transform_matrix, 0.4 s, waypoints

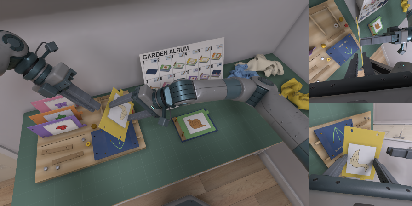R 589 183 983, 35 73 -58, 27 52 81, 89. L 585 266 1060, -24 -52 -82, -34 -74 58, 16. Base. Camera 232 176 1522, 54 -19 -82, -32 -95 1
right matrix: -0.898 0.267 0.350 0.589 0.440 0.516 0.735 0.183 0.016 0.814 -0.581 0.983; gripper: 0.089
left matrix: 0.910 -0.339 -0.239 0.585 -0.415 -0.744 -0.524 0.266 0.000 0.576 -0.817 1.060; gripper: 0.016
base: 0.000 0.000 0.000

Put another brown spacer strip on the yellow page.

right matrix: -0.733 0.567 0.376 0.575 0.670 0.509 0.540 0.093 0.114 0.648 -0.753 0.955; gripper: 0.070
left matrix: 0.865 -0.435 -0.250 0.591 -0.501 -0.723 -0.476 0.263 0.026 0.537 -0.843 1.044
